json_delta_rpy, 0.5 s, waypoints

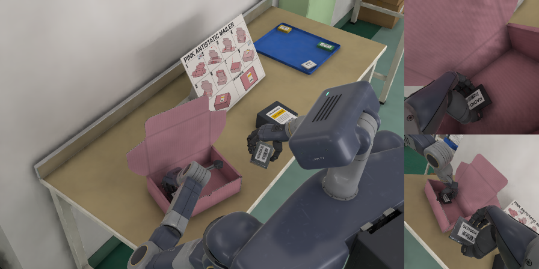R 450 -189 174, 17 12 -98, 80 56 21, 55, tips 14 8 124, 21 78 125, 4 79 125, -12 80 122, -27 74 109. L 565 50 26, 2 0 -100, -100 0 -2, 50, tips 15 -8 124, 21 -73 126, 4 -73 125, -12 -73 122, -28 -69 109. Base. Camera -288 540 1241, 60 -40 -69, -55 -83 1

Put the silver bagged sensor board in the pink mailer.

{"right": {"position": {"x": 0.2, "y": -0.5, "z": -0.2}, "grip": 0.42, "thumb": {"thumb_x": 0.2, "thumb_y": 19.9, "thumb_z": -1.9}, "index": {"index_x": -0.4, "index_y": -9.3, "index_z": -0.9}, "middle": {"middle_x": 0.1, "middle_y": -5.3, "middle_z": -1.0}, "ring": {"ring_x": 0.0, "ring_y": -2.9, "ring_z": -0.5}, "little": {"little_x": 0.1, "little_y": -0.1, "little_z": 0.0}}, "left": {"position": {"x": 0.1, "y": -0.5, "z": -7.0}, "rotation": {"roll": 0.0, "pitch": -0.1, "yaw": 0.0}, "grip": 0.53, "thumb": {"thumb_x": -0.1, "thumb_y": 1.2, "thumb_z": 0.0}, "index": {"index_x": 0.0, "index_y": -1.1, "index_z": 0.0}, "middle": {"middle_x": 0.0, "middle_y": -1.1, "middle_z": 0.0}, "ring": {"ring_x": 0.0, "ring_y": -1.1, "ring_z": 0.1}, "little": {"little_x": 0.0, "little_y": -2.0, "little_z": 0.0}}, "base": {"forward": 0.0, "left": 0.1, "turn_left": 0.0}}
